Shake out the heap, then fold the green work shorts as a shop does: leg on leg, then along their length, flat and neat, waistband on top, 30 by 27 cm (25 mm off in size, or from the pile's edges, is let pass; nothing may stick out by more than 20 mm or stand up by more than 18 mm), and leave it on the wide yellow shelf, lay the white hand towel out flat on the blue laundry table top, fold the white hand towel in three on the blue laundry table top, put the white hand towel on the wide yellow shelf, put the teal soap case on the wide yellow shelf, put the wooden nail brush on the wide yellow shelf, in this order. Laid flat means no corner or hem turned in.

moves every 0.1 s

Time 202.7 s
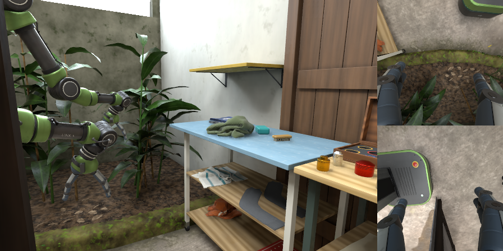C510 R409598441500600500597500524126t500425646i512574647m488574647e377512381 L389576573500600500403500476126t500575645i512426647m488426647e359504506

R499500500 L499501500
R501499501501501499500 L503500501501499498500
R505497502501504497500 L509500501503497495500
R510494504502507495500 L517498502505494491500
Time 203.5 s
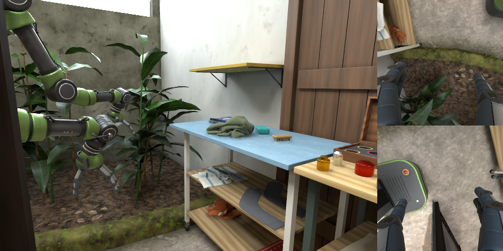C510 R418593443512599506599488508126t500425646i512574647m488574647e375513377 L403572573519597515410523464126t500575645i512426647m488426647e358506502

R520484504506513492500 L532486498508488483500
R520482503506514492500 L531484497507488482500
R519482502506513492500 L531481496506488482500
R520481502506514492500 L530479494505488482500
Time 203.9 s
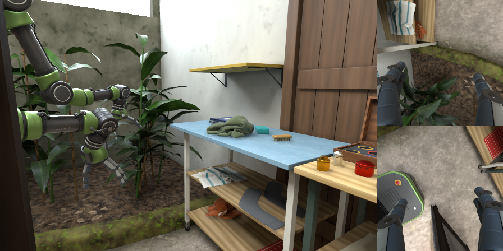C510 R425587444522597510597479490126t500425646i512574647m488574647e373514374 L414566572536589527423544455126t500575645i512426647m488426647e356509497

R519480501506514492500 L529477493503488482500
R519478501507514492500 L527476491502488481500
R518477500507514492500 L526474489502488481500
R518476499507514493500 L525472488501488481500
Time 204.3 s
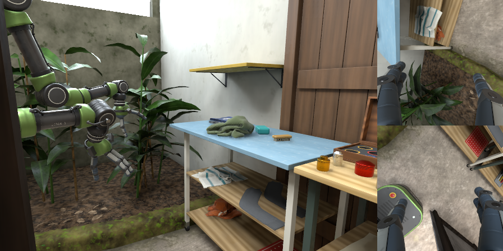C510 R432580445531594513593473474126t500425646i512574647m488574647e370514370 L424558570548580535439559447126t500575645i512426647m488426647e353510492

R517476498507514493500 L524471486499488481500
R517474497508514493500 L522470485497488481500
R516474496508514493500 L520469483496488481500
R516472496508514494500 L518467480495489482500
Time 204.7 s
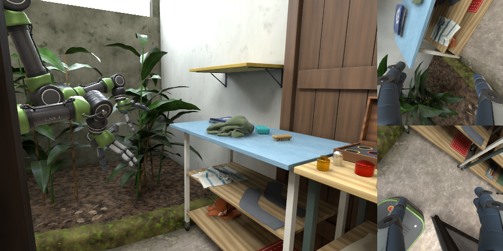C510 R439569443543589516583469453126t500425646i512574647m488574647e367515366 L433545563560568543466570437126t500575645i512426647m488426647e350512487

R515472495508514494500 L516466478493489482500
R514471494508514494500 L514465476492490482500
R514470494509514494500 L513465476491490481500
R512469493509514494500 L512464474490491482500
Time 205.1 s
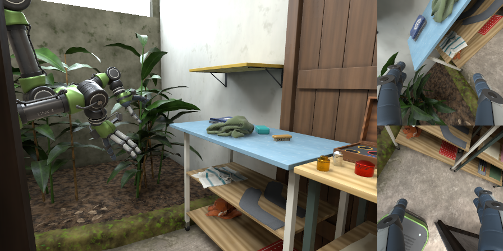C510 R445559441551584517571469437126t500425646i512574647m488574647e364515363 L439532555568558545490568428126t500575645i512426647m488426647e347513482

R512468492510514495500 L511464473489492482500
R511467491510514495500 L509463471488493483500
R510466491510513495500 L506463469487494483500
R509466491510513495500 L504462466486495484500
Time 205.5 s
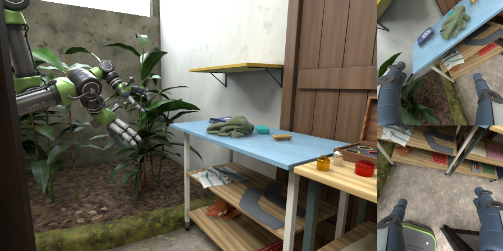C510 R450547437559579518558474423126t500425646i512574647m488574647e361515360 L443518544575550544510557418126t500575645i512426647m488426647e344514477

R507466489510513495500 L502462465485495484500
R506465488511513495500 L500462463484496485500
R505464488511513495500 L498462462483497486500
R505464488511512495500 L496462460482499487500
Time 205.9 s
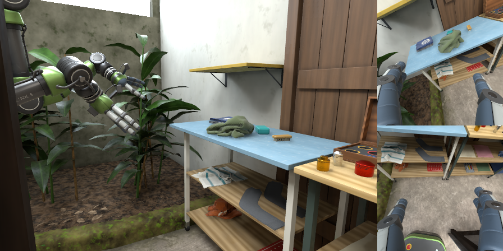C510 R452534433566573518543483412126t500425646i512574647m488574647e357515357 L444504530581544539523537410126t500575645i512426647m488426647e339515472

R505463488511512495500 L495462459481500487500
R504463487512512496500 L492463458481501488500
R502462487512511496500 L490463457481502489500
R500467488511510496500 L489467461483503490500
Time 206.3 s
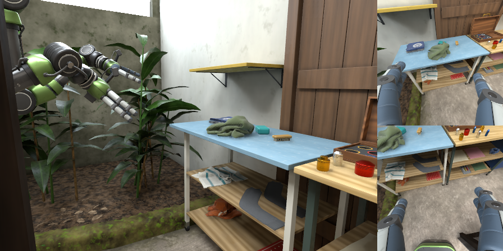C510 R455520428572567519530495405126t500425646i512574647m488574647e354514355 L441491514587540528526512404126t500575645i512426647m488426647e335515468

R499473491508508496500 L490473468486503492500
R498483495505505497500 L492483480491502494500
hold
R498498501501501500500
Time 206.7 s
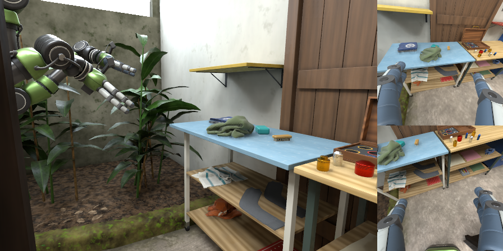C510 R455514425575564519524500403126t500425646i512574647m488574647e351514353 L439484507590537522524500403126t500575645i512426647m488426647e332515465

hold
hold
hold
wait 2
R497501502 L497502503
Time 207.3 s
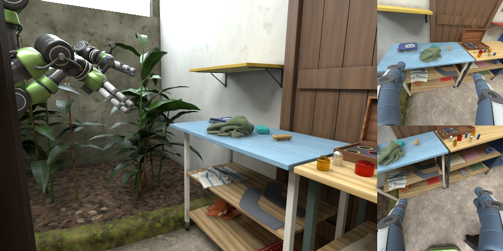C510 R455514425574564519524500403126t500425646i512574647m488574647e351514353 L440484507590537522524500403126t500575645i512426647m488426647e332515465

R496501503 L496502503
hold
hold
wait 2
R498500502 L498500502
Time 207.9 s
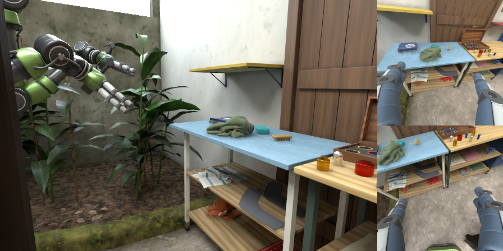C510 R454514426574564519524500403126t500425646i512574647m488574647e351514353 L439485507590537522524500403126t500575645i512426647m488426647e332515464

R498495502e503495505 L498496502e504495505
R498489502e503488505 L498489502e504488505
R498481501e502481505 L498482502e503480505
R498476501e503477505 L498476502e505477506
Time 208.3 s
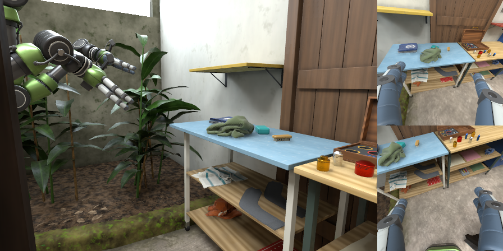C510 R454512426574564519524500403126t500425646i512574647m488574647e351510353 L439482507590537522524500403126t500575645i512426647m488426647e332511464

R498470501e505476507 L498471502e507475508
R498470502e506476507 L498470502e507475508
R499472502e505476506 L498473502e505475507
R498476502e503476505 L498477501e503475504
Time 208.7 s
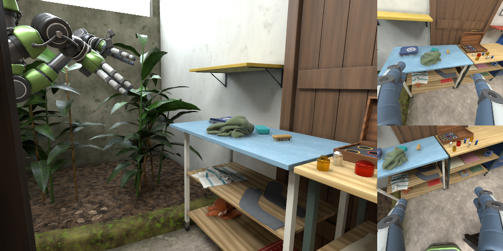C510 R454500426574564519524500403126t500425646i512574647m488574647e352502353 L439471507590537522524500403126t500575645i512426647m488426647e333503465

R498477502e503476505 L498477501e503475504
R498476502e503476505 L498476501e504475505
R498476501e503476505 L498476502e504475505
R498476501e503476505 L498476502e504475505
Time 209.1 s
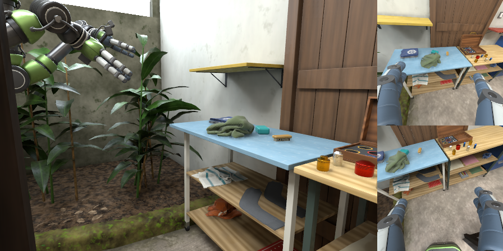C510 R454491426574564519524500403126t500425646i512574647m488574647e352493353 L439462507590537522524500403126t500575645i512426647m488426647e333494465

R498477502e502476505 L498478502e503475504
R498476502e503476505 L497477502e503475504
R498476502e503476505 L497477502e503475504
R498476502e503476505 L497477502e504475505
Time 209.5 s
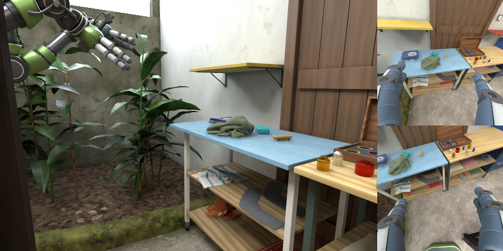C510 R454483426574564519524500403126t500425646i512574647m488574647e352484353 L439453507590537522524500403126t500575645i512426647m488426647e333485465

R498476502e503476505 L498476502e504475505
R498476502e503475505 L498476502e504475505
R498475502e503475505 L498475502e504475506
R497475502e503475505 L498476502e504475505
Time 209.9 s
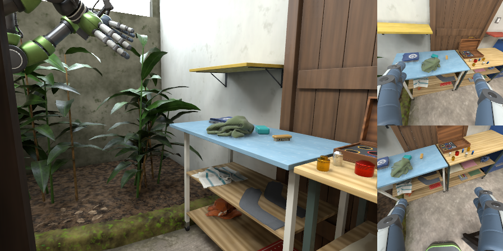C510 R454474426574564519524500403126t500425646i512574647m488574647e352475353 L439444507590537522524500403126t500575645i512426647m488426647e333476465

R497478502e502475505 L498479502e502475504
R497483502e500476504 L498484502e500476502
R498490502e501484504 L497491502e501483502
hold
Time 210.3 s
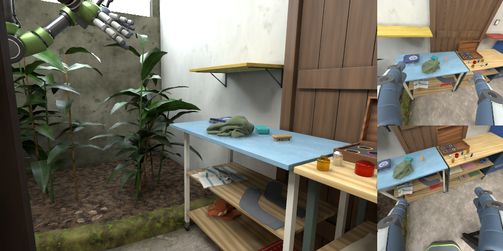C510 R454467426574564519524500403126t500425646i512574647m488574647e351467352 L439437507590537522524500403126t500575645i512426647m488426647e332468464

hold
hold
hold
B505506500
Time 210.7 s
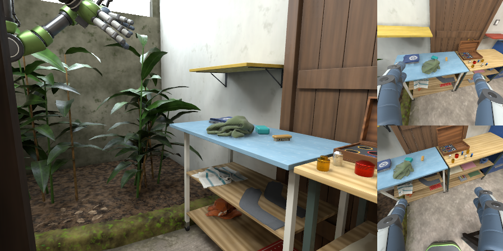C510 R454467426574564519524500403126t500425646i512574647m488574647e351466352 L439437507590537522524500403126t500575645i512426647m488426647e332467464

B514516500
B524528500
B531537500
B535543501
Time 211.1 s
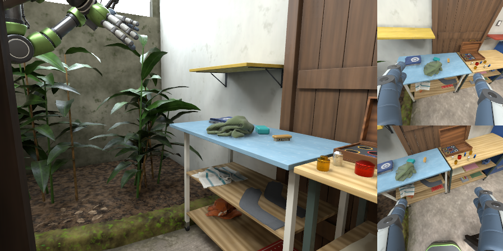C510 R458467438575564519524500403126t500425646i512574647m488574647e358467366 L443437519590537523524500403126t500575645i512426647m488426647e339467477

B538545501
B538544500
B535538499
B528530499
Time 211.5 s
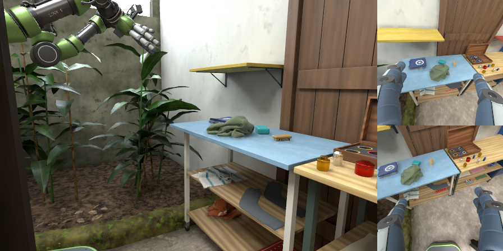C510 R471468462574565518524500403126t500425646i512574647m488574647e369467389 L456438544590538522524500403126t500575645i512426647m488426647e349467500

B519521500
L492496497 B509511500
B504504501
L496497497500500500500 B507502503
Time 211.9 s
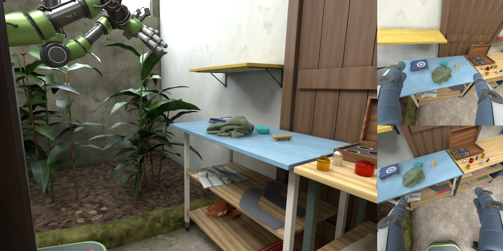C510 R474467469574564518524500403126t500425646i512574647m488574647e372466395 L459438550590537522524500403126t500575645i512426647m488426647e353467506

B515503506
B523505508
B531507510
B538510512
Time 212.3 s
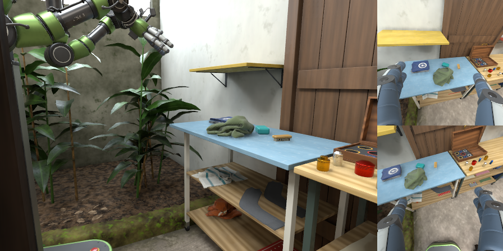C510 R481467474574564520526500403126t500425646i512574647m488574647e382467400 L465437555590537524526500403126t500575645i512426647m488426647e361467511

R502501503 B543511514
B547512516
B551513517
B554514518
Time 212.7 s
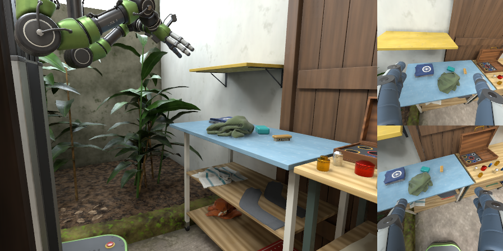C510 R499467491573564523531500405126t500425646i512574647m488574647e402467412 L478438571588538528530500405126t500575645i512426647m488426647e376467522

B557514519
B559515521
B561515521
B561515521
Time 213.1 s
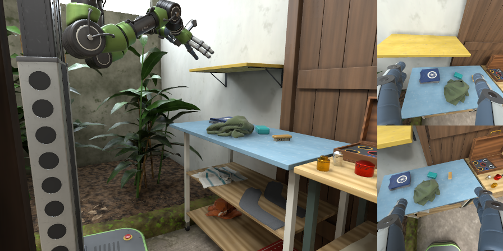C510 R517467509571564527536500407126t500425646i512574647m488574647e428467427 L492437588587538533535500407126t500575645i512426647m488426647e394467536

B560515520
B558515520
B556514519
B552513518
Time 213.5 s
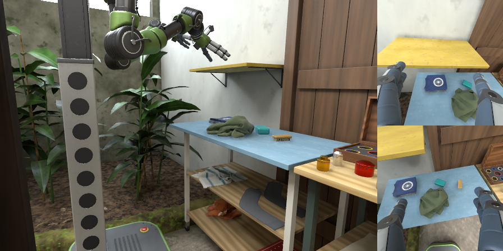C510 R539467535569564532542500409126t500425646i512574647m488574647e452467444 L509438612584538539542500409126t500575645i512426647m488426647e412467550

B548512516
B543510514
B537509513
L498499498 B531508511
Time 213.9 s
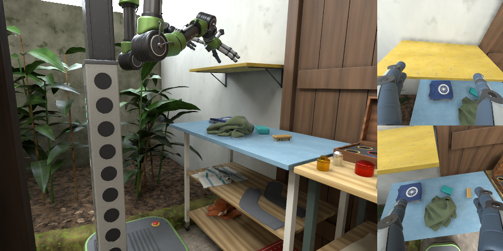C510 R552467552568565535546500411126t500425646i512574647m488574647e469466458 L519438628582538542546500411126t500575645i512426647m488426647e425467562

B524506508
B517504505
B510502503
hold
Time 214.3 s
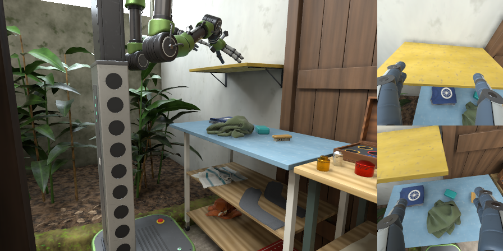C510 R557467560567565536547500412126t500425646i512574647m488574647e476466464 L522438635582538544547500412126t500575645i512426647m488426647e430467567

hold
hold
hold
hold
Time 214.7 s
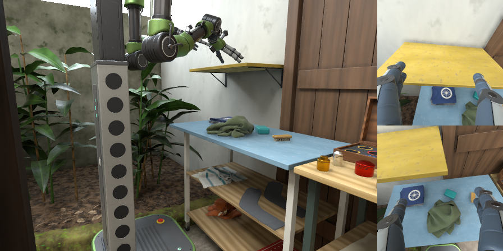C510 R557467559567564536547500412126t500425646i512574647m488574647e476466464 L522437634582537544547500412126t500575645i512426647m488426647e430467567

hold
hold
hold
hold
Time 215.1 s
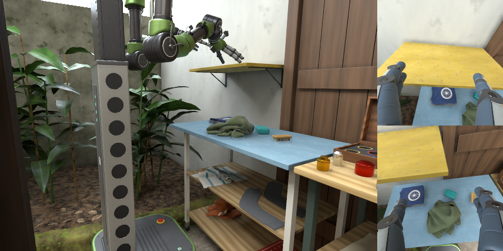C510 R557467560567564536547500412126t500425646i512574647m488574647e476467464 L523438635582538544547500412126t500575645i512426647m488426647e430467568

hold
hold
hold
R504499491500501501500t500502500i500498500m500498500 L499500494499502501500t500497500i500503500m500503500
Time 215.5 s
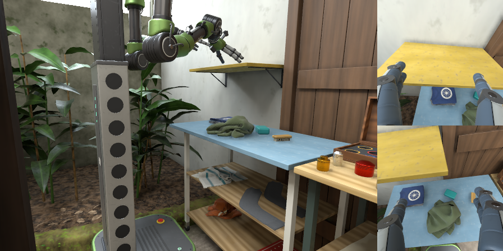C510 R557467559567564536547500412126t500425646i512574647m488574647e476467464 L522438635582538544547500412126t500575645i512426647m488426647e430467568

R510499480499502502500t500511500i500489500m500489500 L498500486499504503500t500497501i500503501m500503501
R518499466498504504500t500512500i500488500m500488500 L498502474498508506500t500491503i500507502m500507502
R523498456497505505500t500511500i500489500m500489500 L499504463497510508500t500498501i500501501m500501501
R527498450497506507500t500510499i500490499m500490499 L503508455496512509500t500493502i500505502m500505502
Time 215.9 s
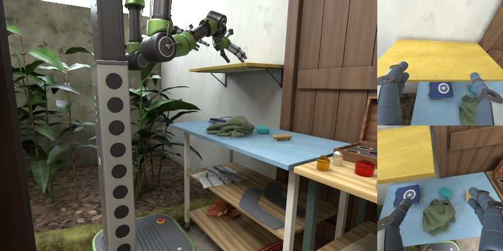C510 R562467550566568533544500410108t500437646i512562647m488562647e474466465 L522439627582543537540500409121t500569647i512431648m488431648e430467567

R528498449496506507500t500511500i500489500m500489500 L508511451496513510500t500502499i500499499m500499499
R528499452496507508500t500511500i500489500m500489500 L514514450496514511500t500497501i500503501m500503501
R527498457496507508500t500504500i500499500m500499500 L518516450497514512500t500492502i500506501m500506501
R526499463497508509500t500507500i500495500m500495500 L521519451497514512500t500504499i500497499m500497499
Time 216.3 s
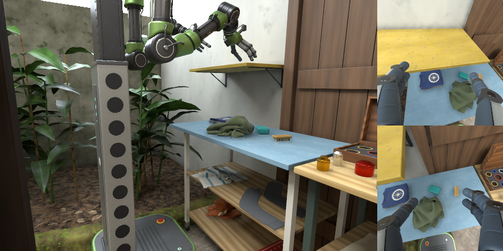C510 R571467535562574526538501408086t500448646i512551647m488551647e477467470 L525443612581554523527500404119t500568648i512432648m488432648e429467568

R525499468497508508500t500502500i500497500m500497500 L522522452498514512500t500502499i500499499m500499499
R524499473497508508500t500504500i500496500m500496500 L522523453498513511500t500508497i500495498m500495498
R523499477497507508500t500501500i500499500m500499500 L523525453499513510500
R522498480497507508500t500511500i500493500m500493500 L523526454499512510500
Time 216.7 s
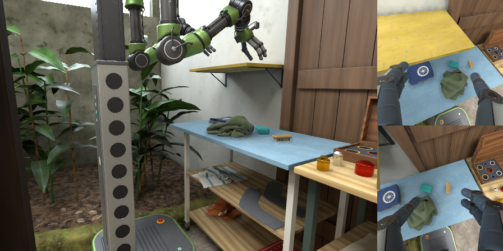C510 R581467523555582517529501404080t500451646i512548647m488548647e486467474 L535452593574566508510501400123t500571646i512431647m488431647e432467571

R521499483497507507500t500502500i500497500m500497500 L523526456499511509500t500501499
R518499487498506505500t500507500i500494500m500494500 L519522463499509507500
R513499491498504504500t500497500i500501500m500501500 L515517471499507505500
Ri500501500m500501500 L508509483499504503500
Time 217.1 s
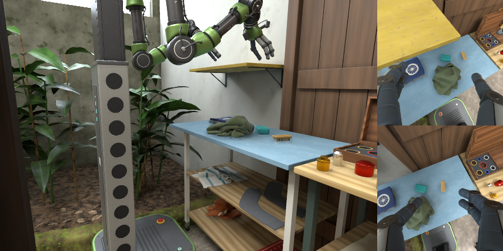C510 R588467518550586511522500402069t500457646i512544647m488544647e494467476 L542461579568573499498501400124t500572645i512430647m488430647e437467573

R501499497
hold
hold
hold
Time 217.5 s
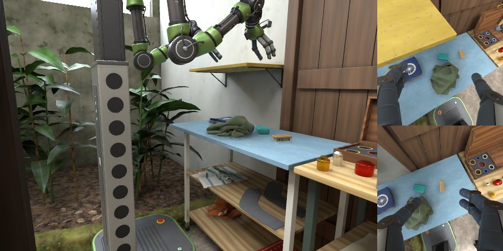C510 R589467517549587510521500402074t500454646i512545647m488545647e495467477 L543462577567574498497500400124t500572645i512430647m488430647e437467573

L499500500
hold
R500498500 L500499499
R501498500 L500498499
L500498499
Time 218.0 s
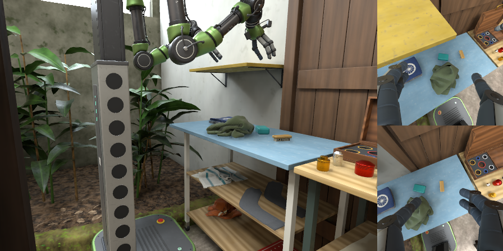C510 R589467517549586510521500402074t500454646i512545647m488545647e496467477 L543462577567574498497500400124t500572645i512430647m488430647e438467573

R500499499
hold
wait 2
R498500500 L499500500
R498503500e501504500 L499504500e501504500
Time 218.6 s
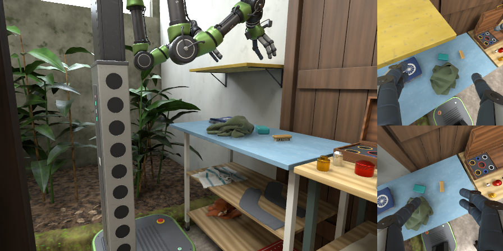C510 R589467517549586510521500402074t500454646i512545647m488545647e496467477 L543462577567574498497500400124t500572645i512430647m488430647e438467573

R499509500e501510500 L499509500e501510500
R499515500e502517500 L499516499e501517500
R499521500e501522500 L499521499e501522500
R499527500e499525500 L499527500e499525500
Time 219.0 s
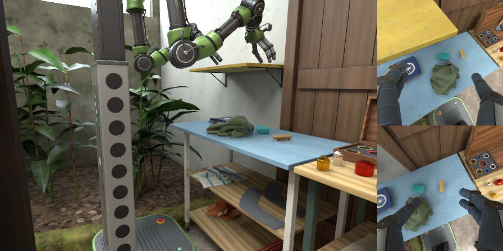C510 R589472517549586510521500402074t500454646i512545647m488545647e496472477 L543467577567574498497500400124t500572645i512430647m488430647e438472573

R499531500e497526499 L499531500e497526499
R499529500e498526500 L499529500e498526499
R498526499e500525500 L498526500e500525500
R498525499e501525500 L498525500e500525500
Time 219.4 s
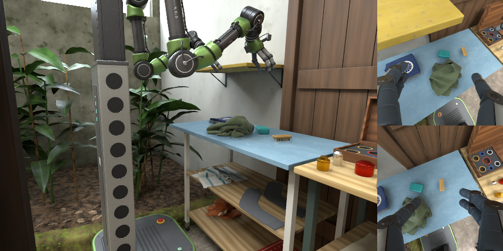C510 R589482517549586510521500402074t500454646i512545647m488545647e495481477 L544477577567574498497500400124t500572645i512430647m488430647e437481573

R499525499e500525500 L498525500e500525500
R499524500e501525500 L499524499e501525500
R499524500e501525500 L499524499e501525500
R499523500e502525500 L499524499e502525501
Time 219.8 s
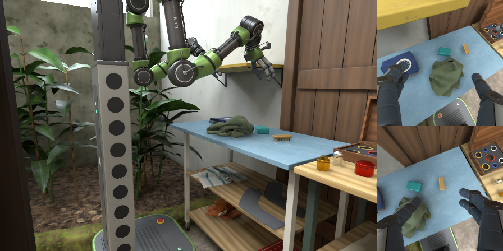C510 R589491517549586510521500402074t500454646i512545647m488545647e495490477 L543486577567574498497500400124t500572645i512430647m488430647e437490573

R499524500e501525500 L499524500e501525500
R499525500e501525500 L499525500e501525500
R499525500e501525500 L499525500e501525500
R499524500e501525500 L499524500e501525500
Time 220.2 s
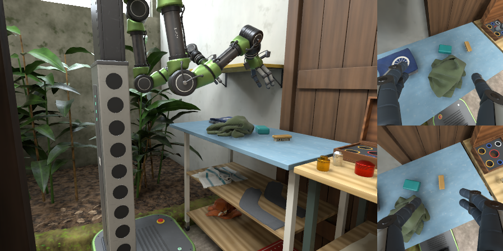C510 R589500517549586510521500402074t500454646i512545647m488545647e495499477 L543495577567574498497500400124t500572645i512430647m488430647e437499573

R499524500e501525500 L499524500e501525500
R499524499e501525500 L499524500e501525500
R498524499e501525500 L499525500e501525500
R498524499e501525500 L499524500e501525500
